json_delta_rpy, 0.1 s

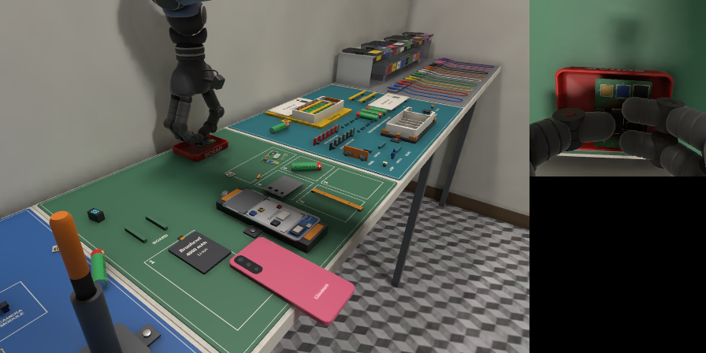R 987 48 34, -1 0 -100, -44 90 0, 4, tips 0 -14 158, 15 13 160, -15 13 160. Base. Camera 246 230 349, 79 -38 -49, -43 -90 1

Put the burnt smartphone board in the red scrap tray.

{"arm": {"grip": 0.00}}
